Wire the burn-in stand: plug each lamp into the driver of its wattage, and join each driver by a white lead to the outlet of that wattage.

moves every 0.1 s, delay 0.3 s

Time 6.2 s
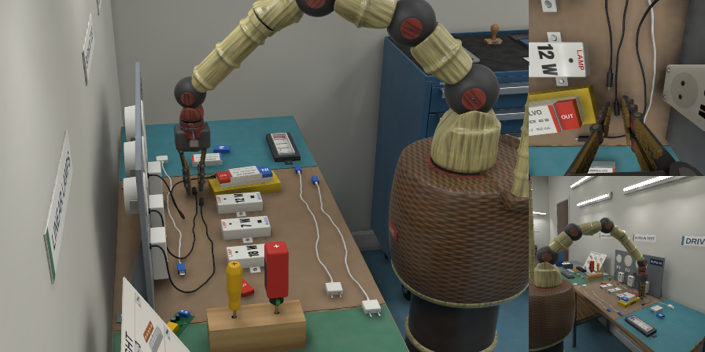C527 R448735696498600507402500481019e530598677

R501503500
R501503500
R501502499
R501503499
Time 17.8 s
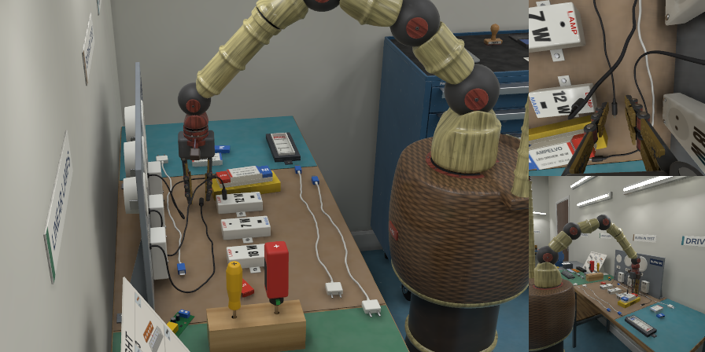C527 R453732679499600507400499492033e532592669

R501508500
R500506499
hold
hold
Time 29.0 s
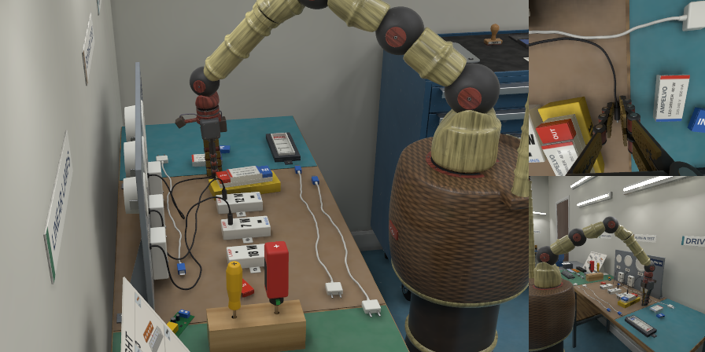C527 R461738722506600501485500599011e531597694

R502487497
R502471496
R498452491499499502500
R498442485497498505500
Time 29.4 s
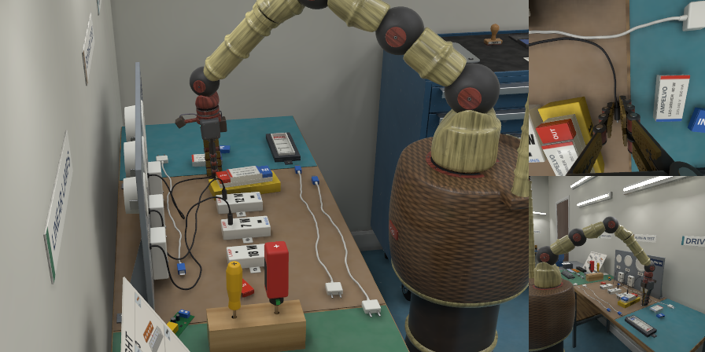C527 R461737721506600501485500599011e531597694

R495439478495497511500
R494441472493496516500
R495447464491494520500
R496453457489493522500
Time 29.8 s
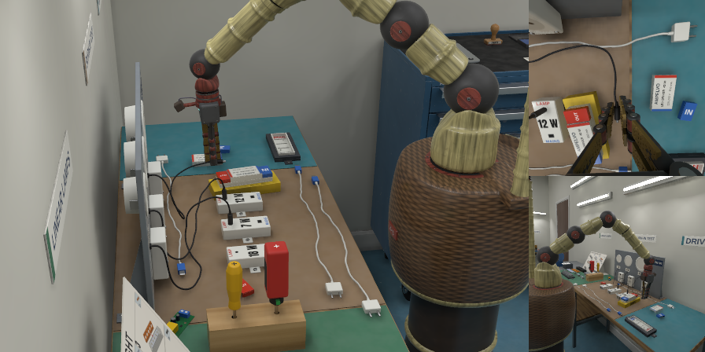C527 R460718717501600499484501599011e541581690

R500465450489493522500
R504476447490494521500
R508488448491494519500
R509495451491495518500
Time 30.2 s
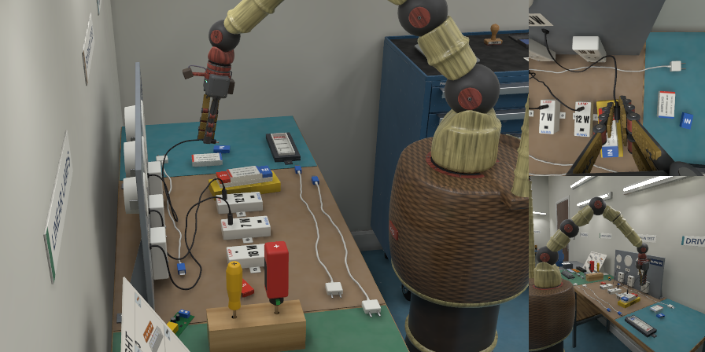C527 R457698701473595486474507596011e557565684

R510499453491495517500
R511500454492495517500
R511500454492495517500
R511501450492495518500
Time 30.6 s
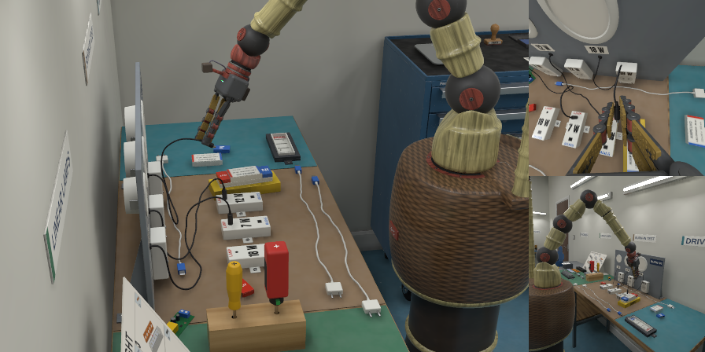C527 R460694680451582472464510593011e565560679

R512502444491494521500
R513502439490493523500
R514503438490493523500
R516505440490493523500
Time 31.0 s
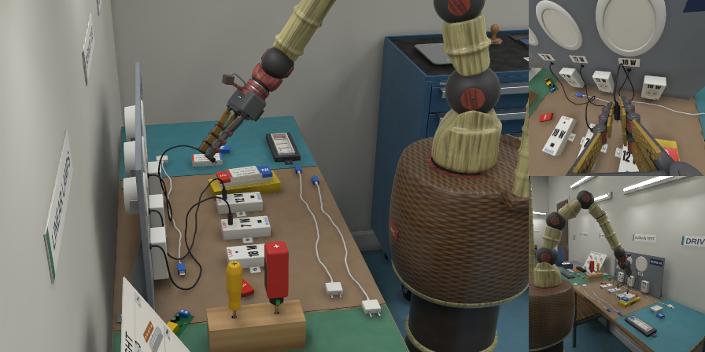C527 R464694660435564460455510589011e567564674

R521509442490493523500
R527515447490494522500
R533523454491494519500
R532534464492495516500
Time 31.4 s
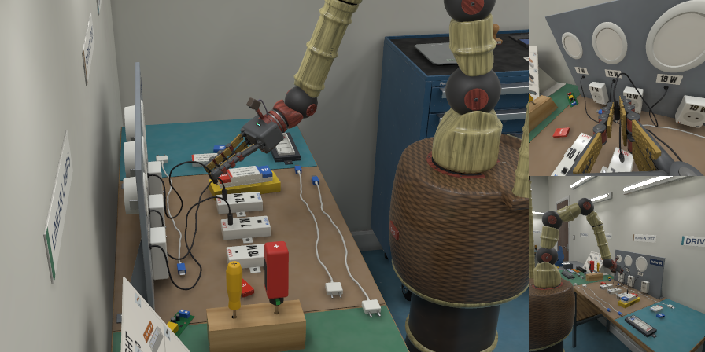C527 R469696634423535447445505583011e560577667

R524547476495497510500
R515551486497498505500
R508542495
R504526500
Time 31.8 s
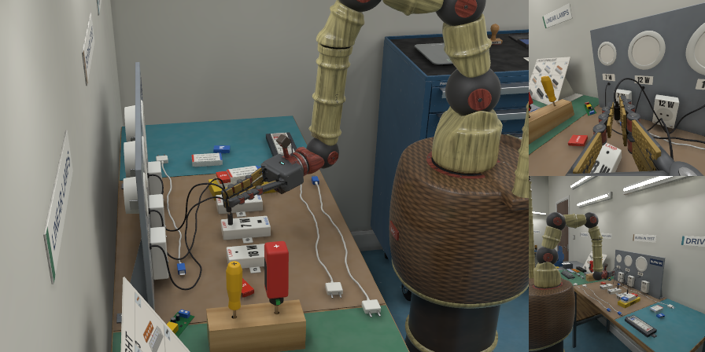C527 R481708616421509439438499579011e547601659

R502510501
hold
hold
hold
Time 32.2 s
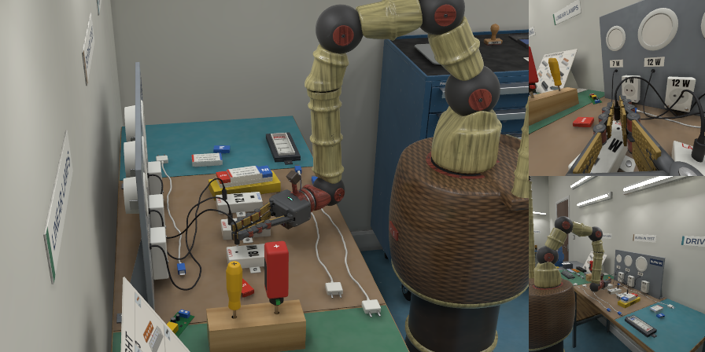C527 R483723614422506438438499578011e541615657

hold
hold
R501498502
R501498503
hold
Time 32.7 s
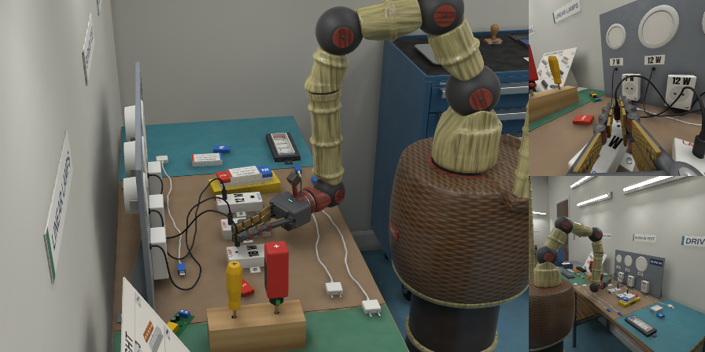C527 R483723614422506438438499578011e541614657

hold
hold
R501500500
R501502501
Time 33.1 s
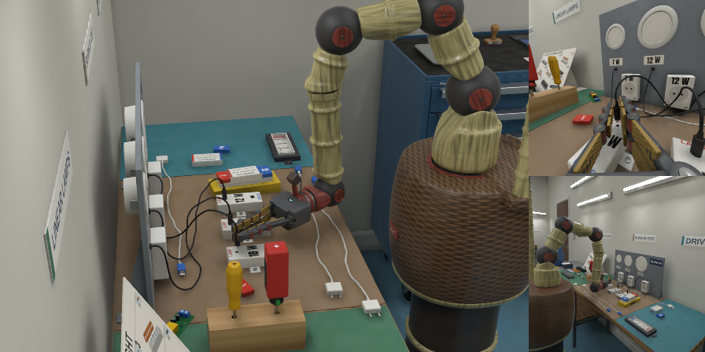C527 R483723614422506438438499578011e541614658

R501503501
R501503501
R500504501
R500504501
R501504501
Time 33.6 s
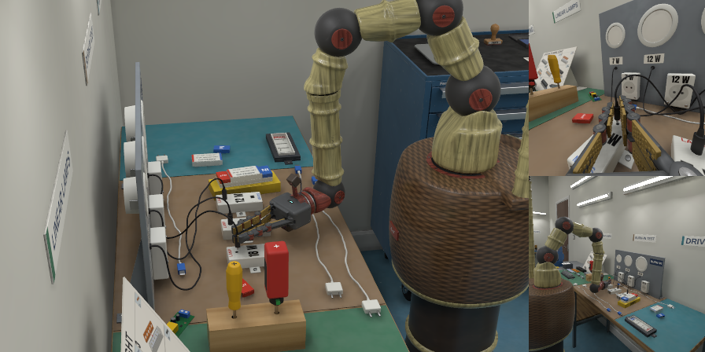C527 R483725614422506438438499578011e540616658

R502505501
R502507501
R502509501
R503508502
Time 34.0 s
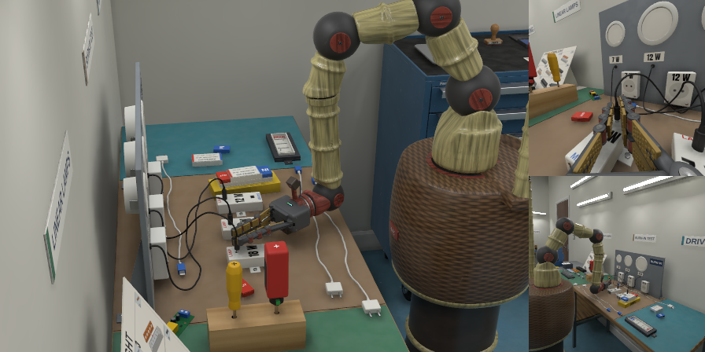C527 R483726614422505438437498578011e539618658

R503508502
R504508502
hold
hold
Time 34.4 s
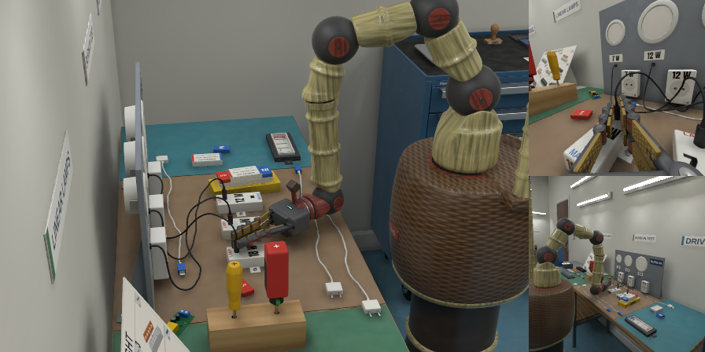C527 R483728614422504437437498578011e539621658

R503504501501501497510
R502500500501501497511
hold
hold
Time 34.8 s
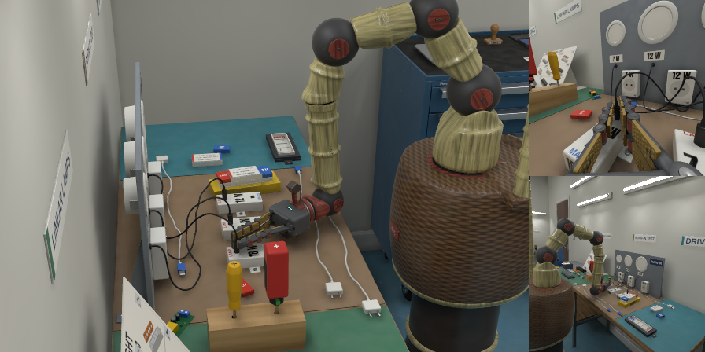C527 R483728614422504437437498578011e539621657

Re511499501
Re511500502
R502499501
hold
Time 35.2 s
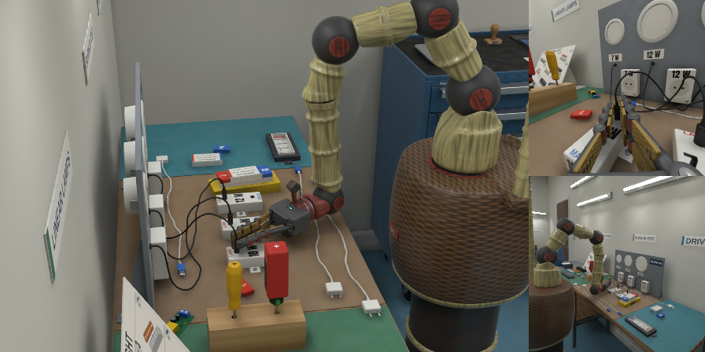C527 R483728614422506438438499578011e540620657

hold
R503497502500500500505
R511491508
R518482515500499501500
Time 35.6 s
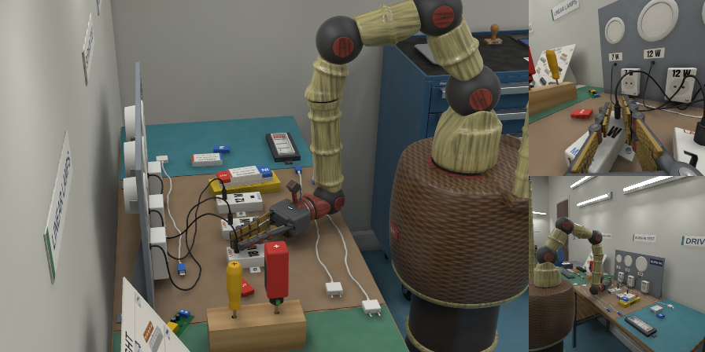C527 R483729614422506438438499578022e541620657

R519465516502496503500
R514452513505491505500
R505455508510482512500
R500469505515474518500
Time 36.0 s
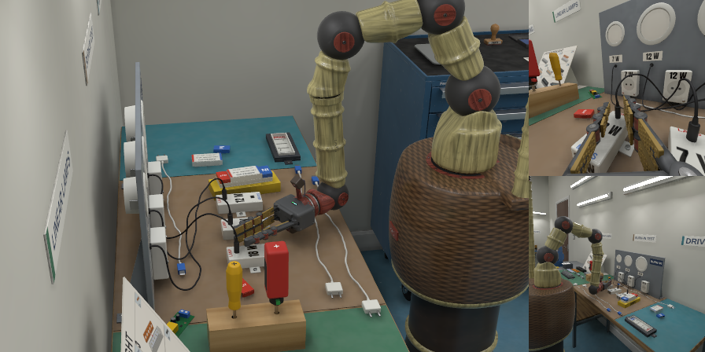C527 R488724618422506437437498578027e545613662

R496479504517471522500
R494481503517471523500
R494482501517472524500
R492482500516472526500
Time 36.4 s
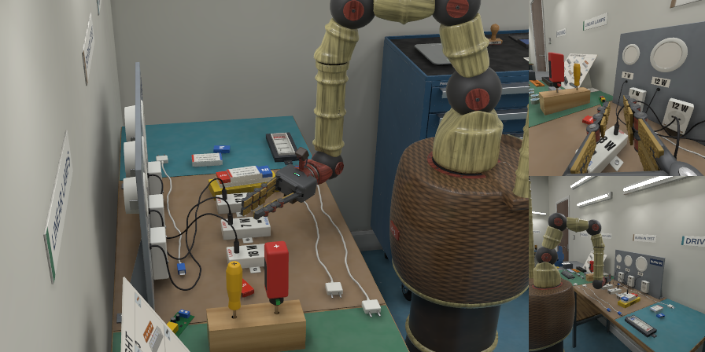C527 R490708621441506420422473556027e550601675

R490483498515472527500
R487486497515473527500
R486488496514474527500
R486489495513474527500
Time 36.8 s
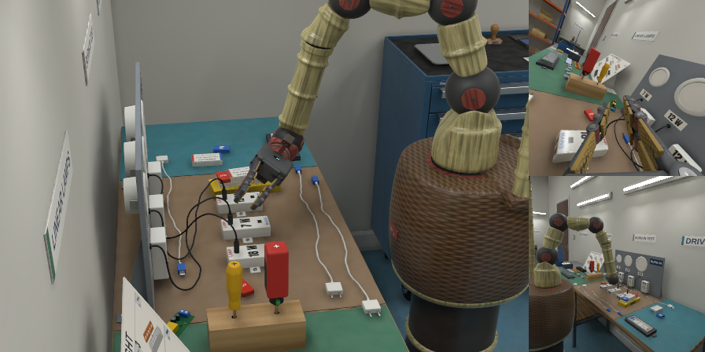C527 R487702621474512404424437513027e548598678

R485490495512474528500
R485491495512474528500
R485493494511474528500
R485493493510474528500
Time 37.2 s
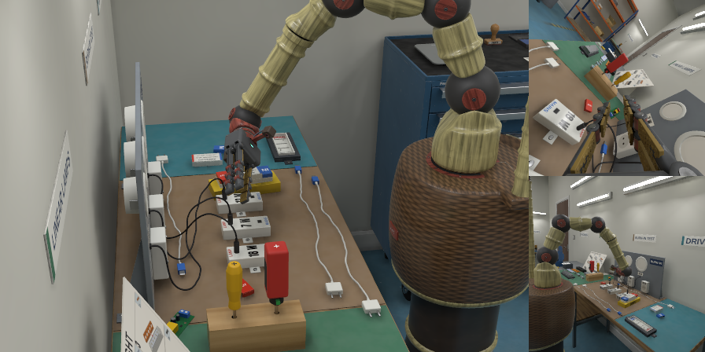C527 R481697620504527404456414474027e544598674

R486494493510474528500
R486494494510474528500
R487495494510473528500
R487497494510473527500
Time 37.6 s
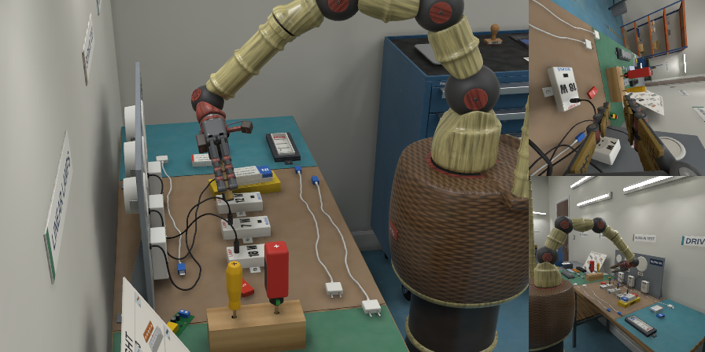C527 R474695618524548415507412453027e541598668

R487499493510472526500
R488500493510472526500
R489501493510471526500
R490502494510471525500
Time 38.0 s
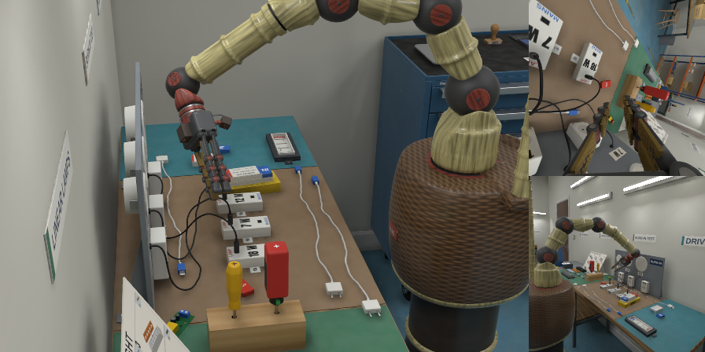C527 R467694615531570436558433454027e540596660

R491504495511471524500
R491506495512471524500
R490510495513470524500
R489515494513472522500
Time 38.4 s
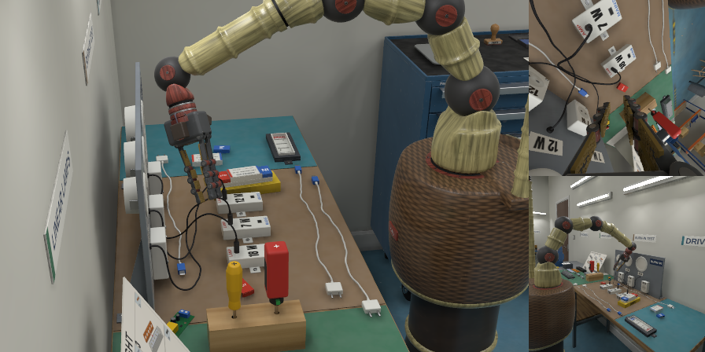C527 R462696612524588460592466480027e543593651

R484531494509481515500
R479547494505490508500
R479561497
R483561498
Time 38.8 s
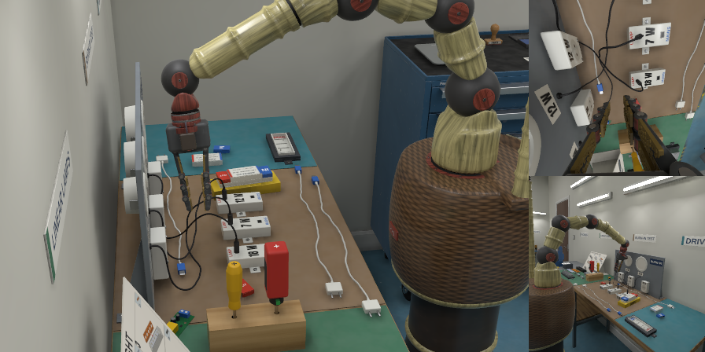C527 R457701609506598483598497517027e547593643

R490548500
R495532500
R499514501
R501505502
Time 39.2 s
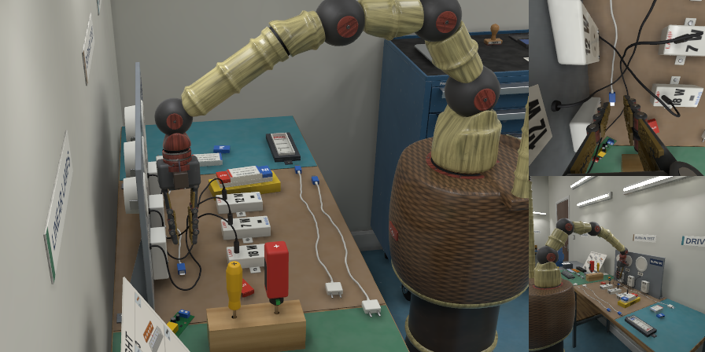C527 R448726607504599487597499523027e537608640

R501499502
R501499501500500500500
R501499501500500500496
R501500501500501500500
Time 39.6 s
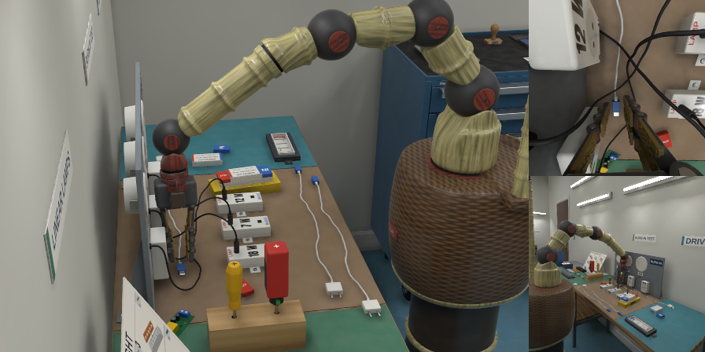C527 R448732607503599486598500522027e535611640

R501502501500503500500
R500507501
R500512501
R501512501
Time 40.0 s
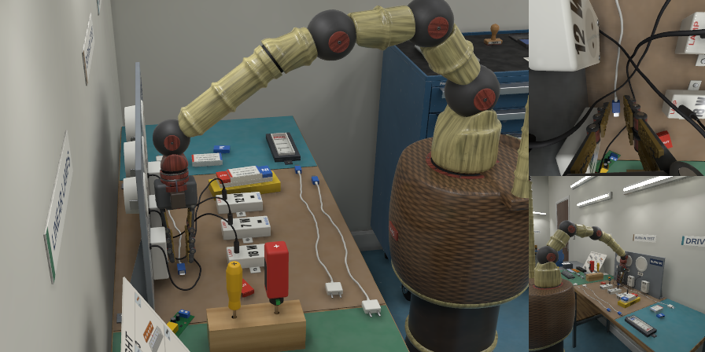C527 R447732607503599486598500521027e535611639

R501507501
R502502501
R502501501500500500477
hold
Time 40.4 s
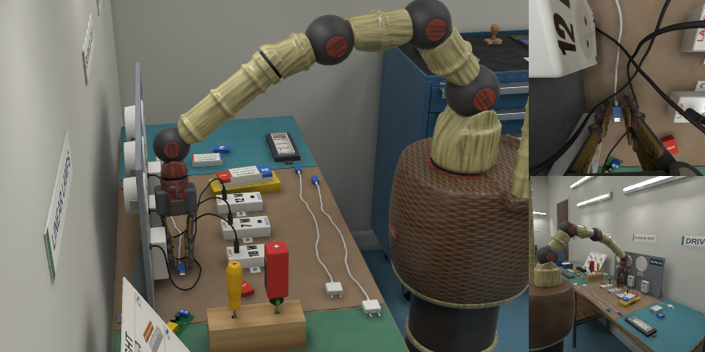C527 R447737607503599486598500520023e534614639

hold
hold
hold
hold
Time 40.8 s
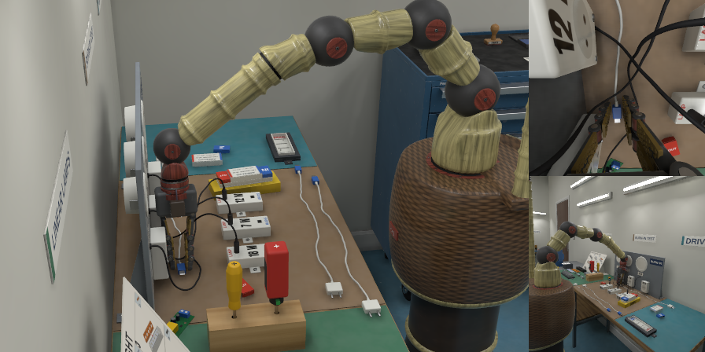C527 R447737607502599487598500520023e534614639

hold
hold
hold
hold
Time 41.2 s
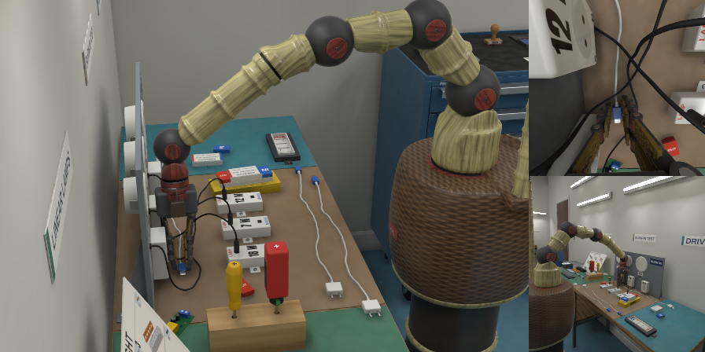C527 R447737607503599487598500519017e534615639

hold
hold
R507493491
R513483481
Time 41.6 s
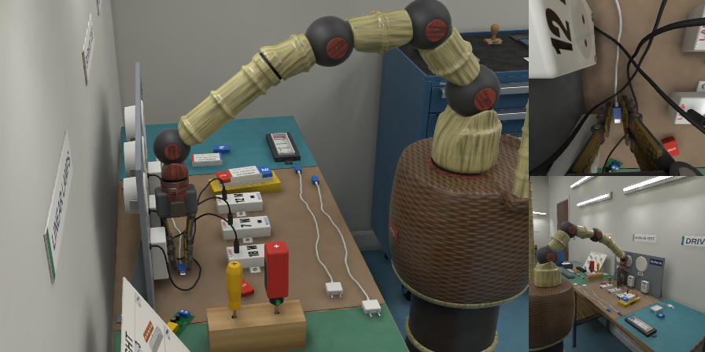C527 R447737607503599487598500520016e534615639

R521467473
R525454472501498502500
R526450479506492509500
R525453488512485517500
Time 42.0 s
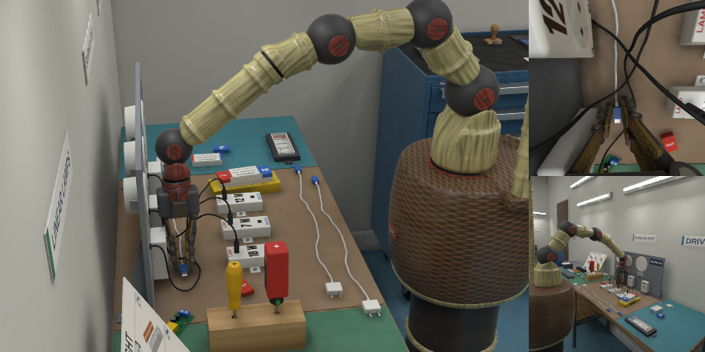C527 R450734602502599487598500520016e538609636

R526459495517480523500
R528466499518479525500
R529473502518479525500
R529477504518480524500
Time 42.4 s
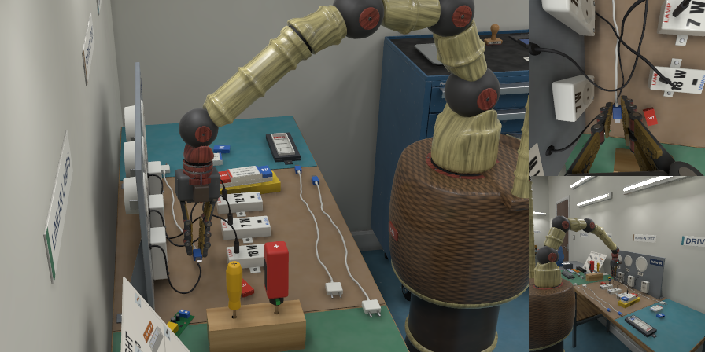C527 R461714594486599497593514534016e557590632

R529482506517481523500
R528485508515482521500
R528489511514483520500
R527492514514484520500e535508514
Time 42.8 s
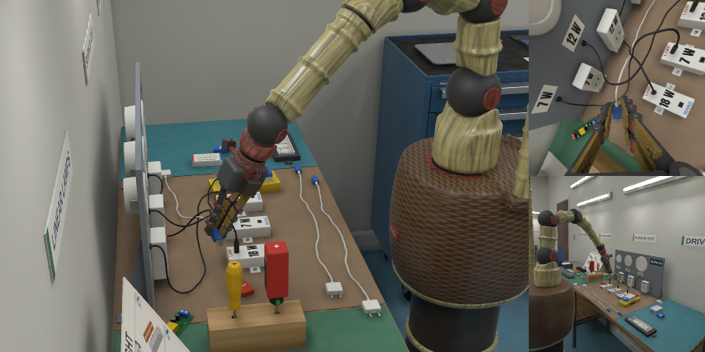C527 R473704594451586512570530565016e581582633

R526495516515484521500e527505512
R525498519515483521500e520505510
R525502522515482521500e514508508
R524504525516481523500
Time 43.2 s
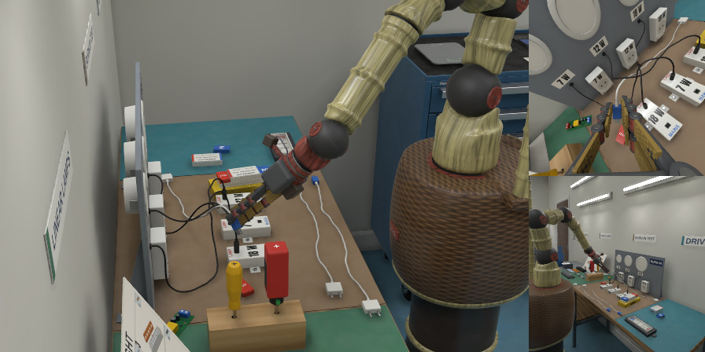C527 R484700598425565513542531585016e597584640

R524510527517480525500
R523518526516481524500
R519527519512485518500
R513534514509490513500
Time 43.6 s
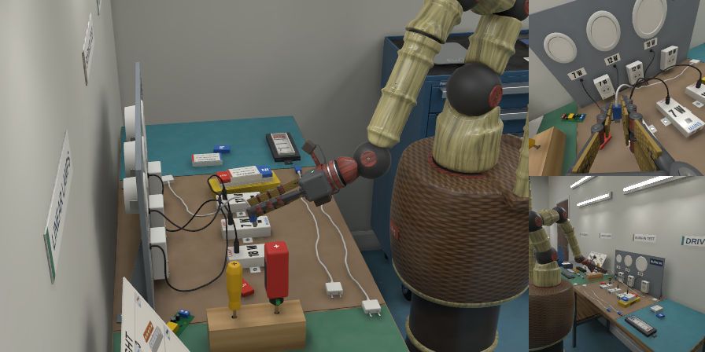C527 R494701607407537502509518598016e602590644

R508535512506494509500
R505532509503497505500e462534479
R503523505e472525482
R502512503
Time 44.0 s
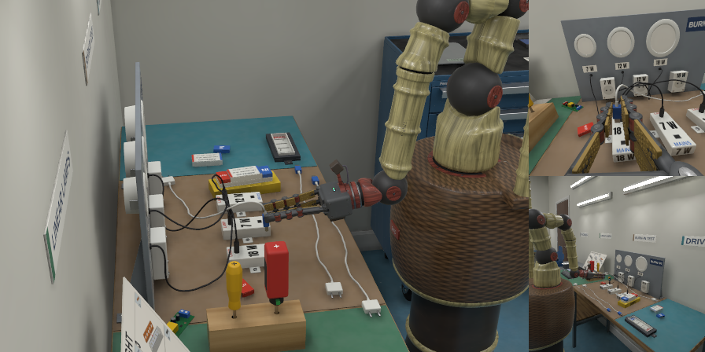C527 R502714614402516487487501599016e586603635

hold
hold
hold
hold
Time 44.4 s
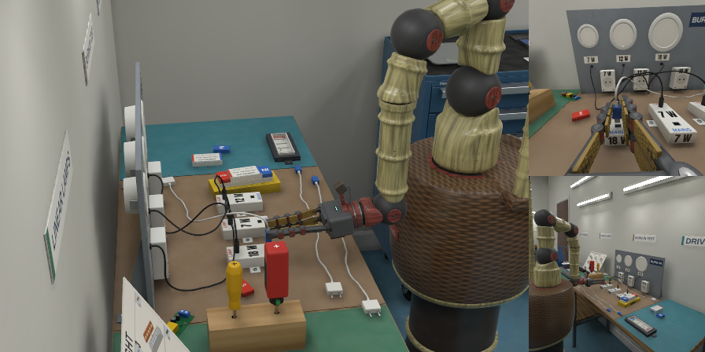C527 R502723615402513486485499599016e579609631

hold
hold
R500499501
R500501500e494502497
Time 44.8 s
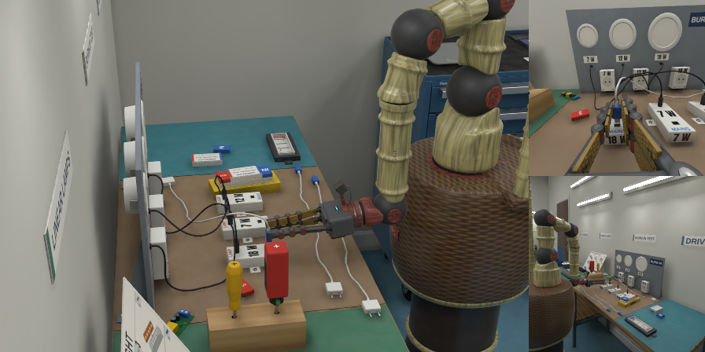C527 R503722615402513486485499599016e579609631

R500502500500499500500
R500503500
R501504501
R501504501500500500500
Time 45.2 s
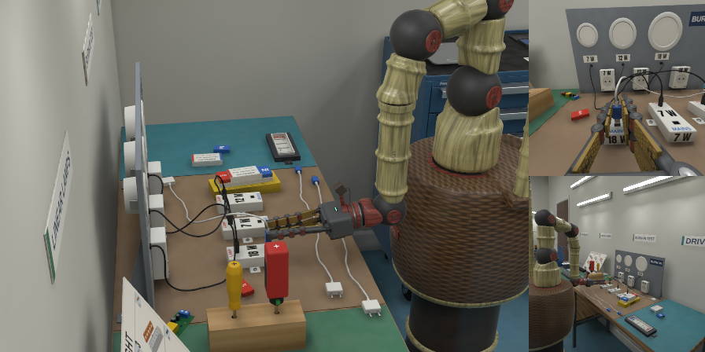C527 R502723615402514485485499599016e578610630

R501504501
R501503501
R501504501
R501505501
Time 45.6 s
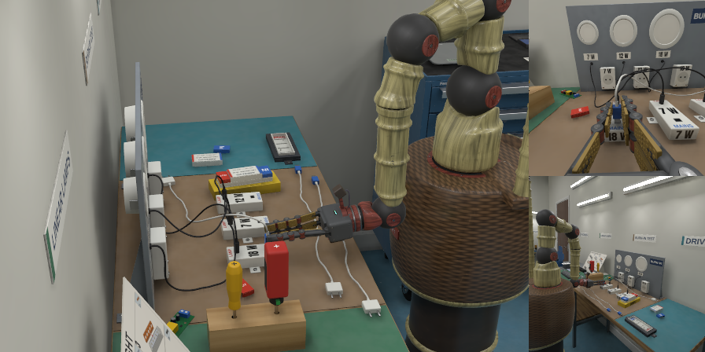C527 R502726615402513485485499599016e577612630

R501506501
R501506501
R501508501
R502509501
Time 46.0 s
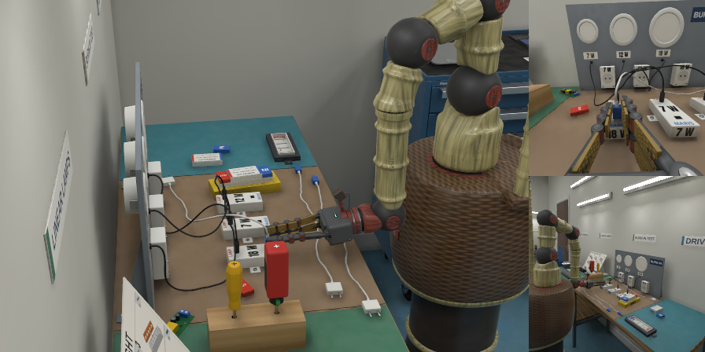C527 R502727615402513485485499599016e576614629

R502507502
hold
Re471502478
Re470501478
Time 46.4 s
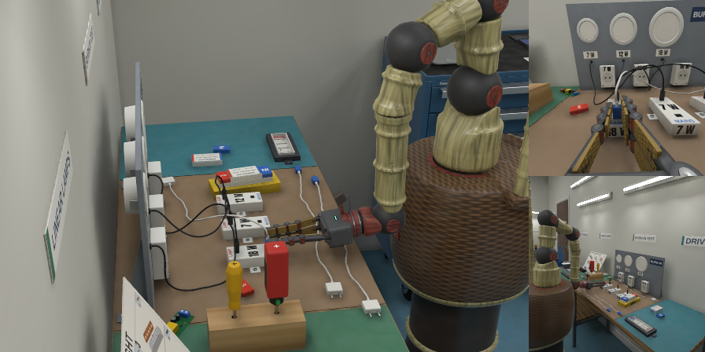C527 R502728615402512485485498599016e575616629

Re474501481
Re478502483
hold
hold
